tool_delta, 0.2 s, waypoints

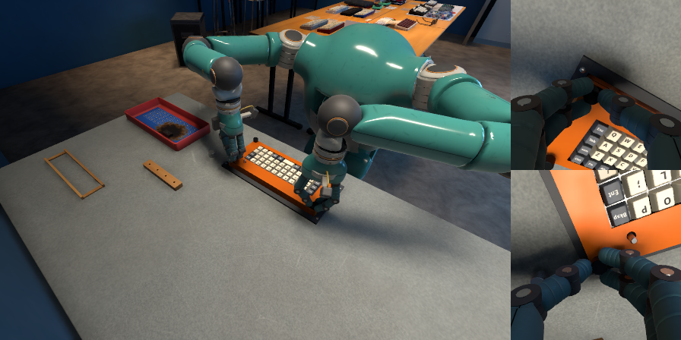R -63 456 540, -1 100 1, 55 1 -84, 5, tips 0 -12 145, 12 11 146, -12 11 146. L 146 455 364, 0 100 0, -98 0 21, 4, tips 0 10 145, 12 -10 146, -12 -12 147. Base. Camera 501, 1 69 72, 100 -1 0

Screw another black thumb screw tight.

R502501500500500606495t500510496i500494498m500494498 L497498500500500606496t500491496i500507498m500507497 B500500500
